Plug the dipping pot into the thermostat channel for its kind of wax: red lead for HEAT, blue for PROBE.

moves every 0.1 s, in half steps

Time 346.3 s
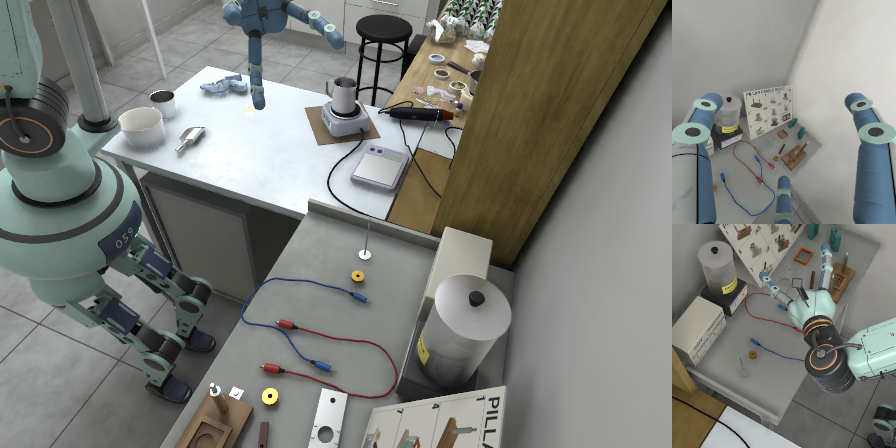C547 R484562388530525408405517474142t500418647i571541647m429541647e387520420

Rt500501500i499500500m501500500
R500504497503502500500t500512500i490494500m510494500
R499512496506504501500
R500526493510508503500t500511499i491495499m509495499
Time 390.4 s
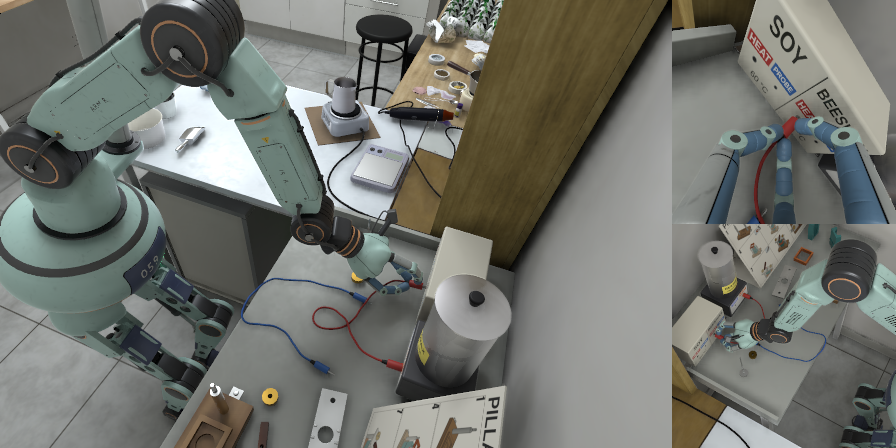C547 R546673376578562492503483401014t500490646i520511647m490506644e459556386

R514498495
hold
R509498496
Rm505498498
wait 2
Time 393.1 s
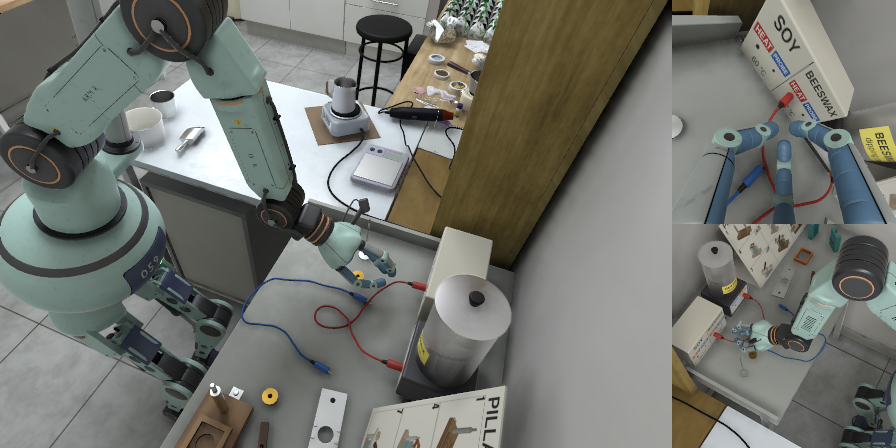C547 R530667375580557480498469405016t500485647i514508647m486508647e453548389

R410520504489504516500
R420522504493502513500
R434520503493502510500
R456516501496502508500
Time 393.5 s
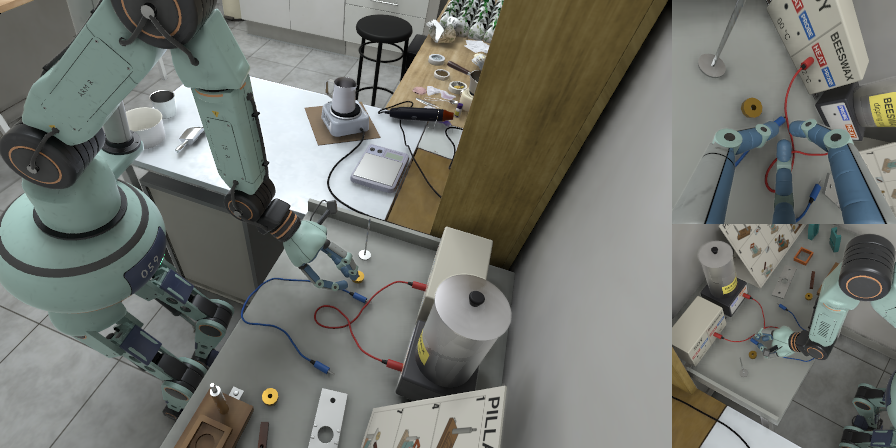C547 R514671376574562475499463407015t500485647i514507647m486508647e452546391

R473510501496502505500
R486504501
hold
hold
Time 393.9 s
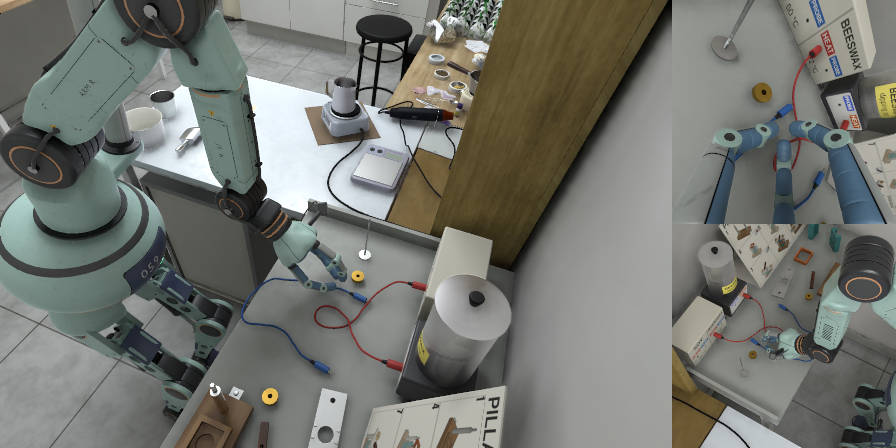C547 R508673376572564473500461408015t500485647i514507647m486508647e452546392

hold
R509504498
R519510495502500499500
R532518493503500498500
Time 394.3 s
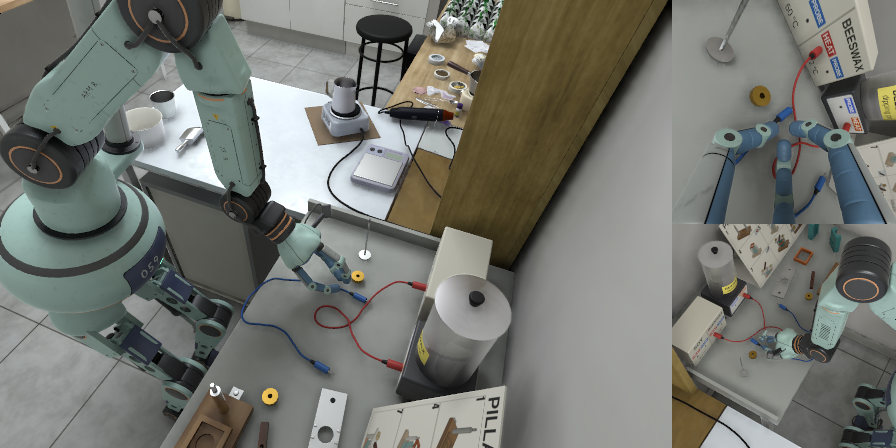C547 R510674375572564473499462408015t500485647i514507647m486508647e453547391

R538524491503500498500
R531528491503498498500
R521526494
R512520496
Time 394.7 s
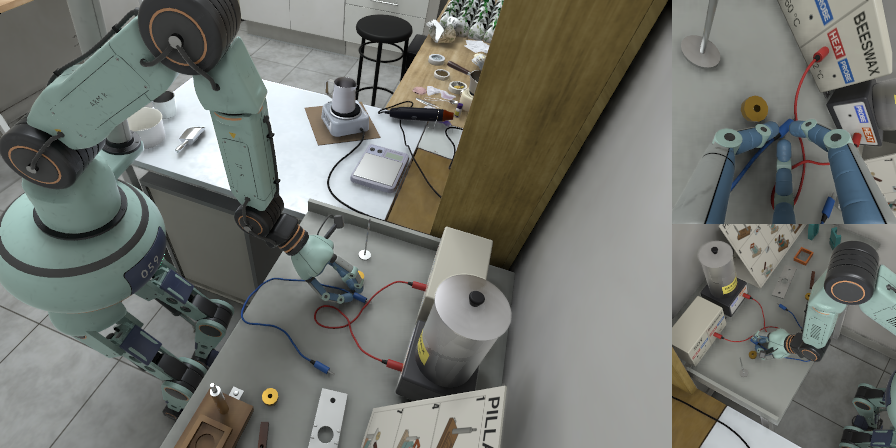C547 R518680374573563475500463407015t500485647i514507647m486508647e458554389

R504516499
hold
R500506500
Rt500498501m499499500
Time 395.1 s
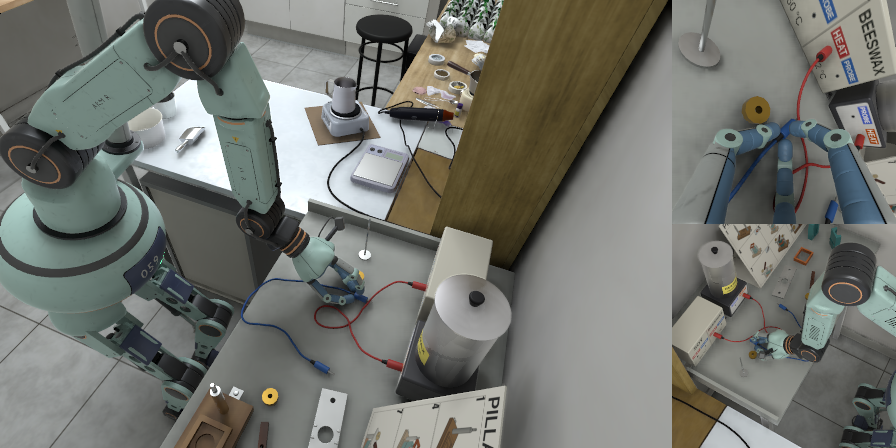C547 R518681374574563475499463407014t500486646i514507647m488509647e459555389

hold
Rt500497501m498498500
R499504498
hold
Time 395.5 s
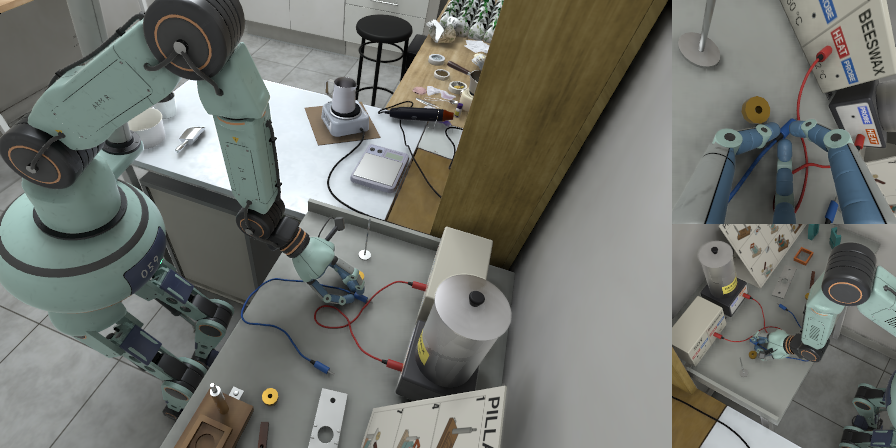C547 R518681374574563475500464407014t500486646i514507647m488508646e459555389

Rt500497502
Rt500496502m497498501
hold
hold
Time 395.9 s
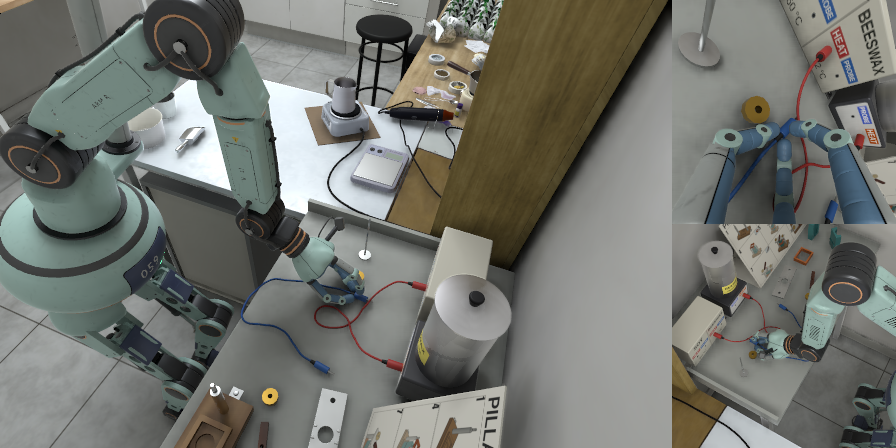C547 R518681374574563475500464407014t500486646i514507647m488507646e459555389

hold
R500502500t500496502m496499501
hold
Rt500496502
Rt500496502
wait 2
Rt500508498i503502500m506497497
Rt500508497
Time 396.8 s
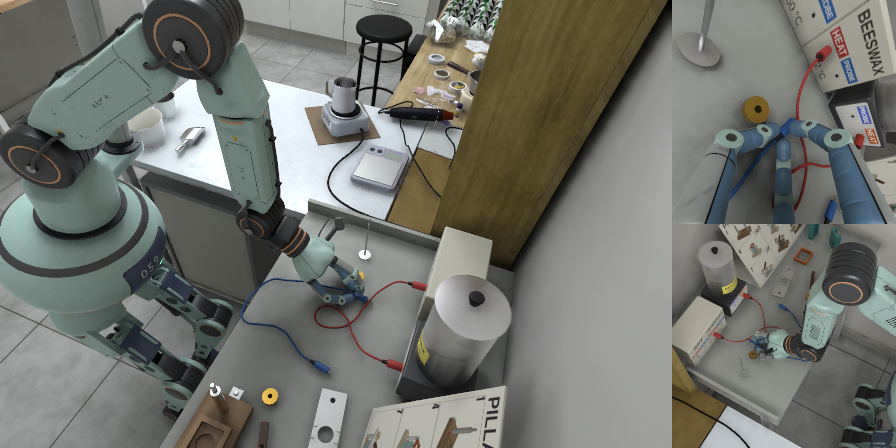C547 R518681374573563475500463407012t500488646i515508647m489506646e459555389

Rm506497497
Ri503502499
hold
Rt500504499i503502500
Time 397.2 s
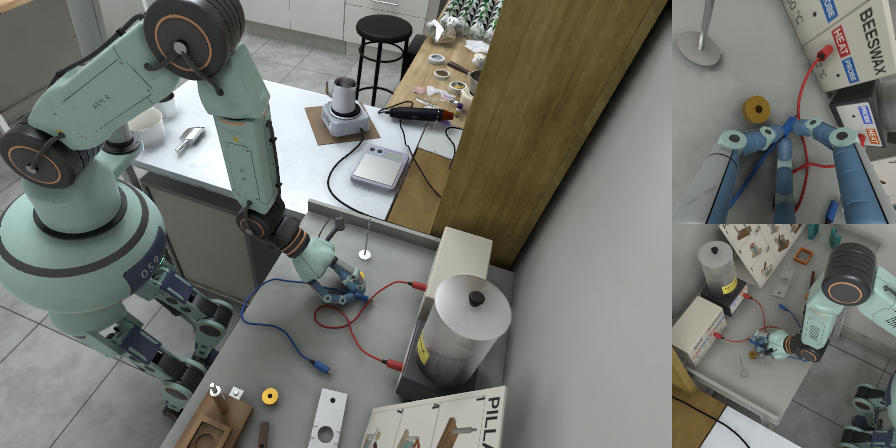C547 R518681374573563475500463407012t500491645i518510646m491507645e459555389

Rt500505498
Rm502496498
hold
hold
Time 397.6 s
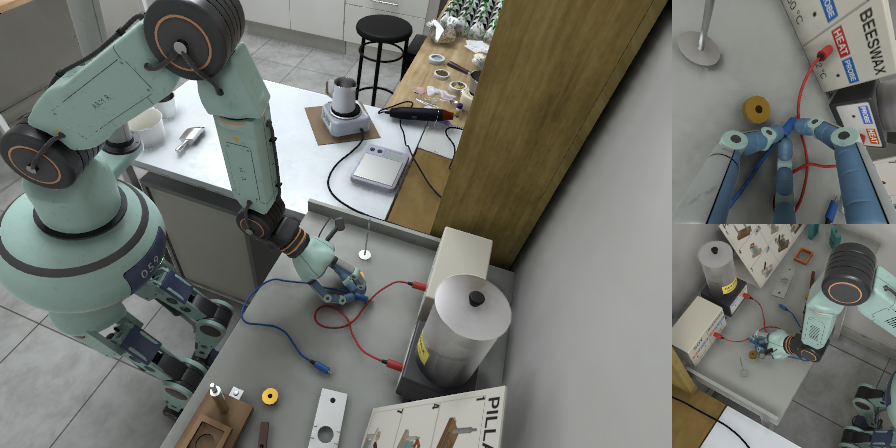C547 R518681374573563475500463407013t500492645i519511647m490507645e459555389

R488494504
R478486507
R480468507500502500500
R494454505
